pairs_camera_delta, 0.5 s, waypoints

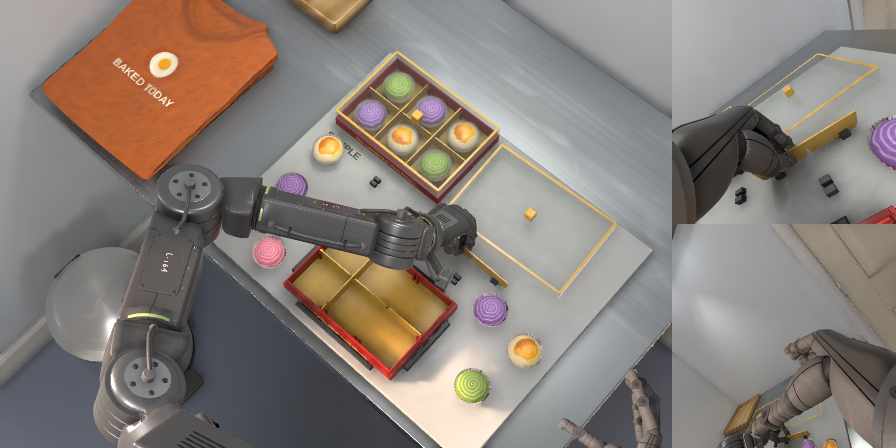R 311 209 1198, -55 -74 39, 83 -54 13, 81, tips 13 -10 103, 18 89 104, 3 90 105, -11 90 102, -24 88 86. L 198 36 1603, 23 43 87, -67 72 -18, 0, tips 13 -34 104, 20 -45 106, 5 -45 105, -8 -34 49, -18 -34 44. Camera 2333, -5 -40 -92

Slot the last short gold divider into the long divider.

R: position x=+0 y=+0 z=+0 | L: position x=-7 y=-13 z=-41 rotation rx=+0.2 ry=+1.7 rz=+3.9 thumb thumb_x=+1 thumb_y=-7 thumb_z=-2 index index_x=-1 index_y=+3 index_z=-1 middle middle_x=+0 middle_y=+4 middle_z=-2 ring ring_x=+0 ring_y=-1 ring_z=-1 little little_x=+0 little_y=+0 little_z=+0
